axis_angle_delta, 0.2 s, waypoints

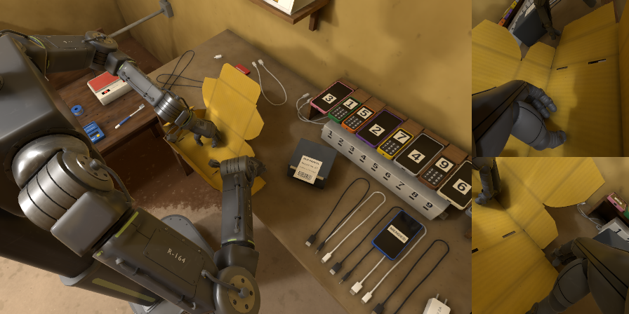R 414 -183 883, -14 7 -99, 95 28 -12, 81, tips 13 -11 103, 18 88 104, 5 77 107, -10 90 103, -23 88 86. L 405 18 866, -2 9 -100, -74 67 7, 29, tips 13 -18 105, 19 -59 104, 3 -59 105, -10 -61 102, -23 -63 92. Base. Camera 167 -533 1668, 29 46 -84, 77 -64 -9

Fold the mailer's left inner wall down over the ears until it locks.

right position: -0.3 -0.6 3.5; rotation: -0.40 0.91 -0.08 0.5; gripper: 8.0; thumb: 0.0 0.0 0.0; index: 0.0 0.1 0.0; middle: -0.1 1.0 -0.1; ring: 0.0 0.0 0.0; little: 0.0 0.0 0.0
left position: -0.3 0.6 -1.2; rotation: 0.81 0.59 0.04 1.8; gripper: 2.6; thumb: 0.0 0.0 0.0; index: -0.1 0.8 -0.1; middle: 0.0 -0.2 0.0; ring: 0.0 0.0 0.0; little: 0.0 0.0 0.0
base: 0.0 0.0 0.0
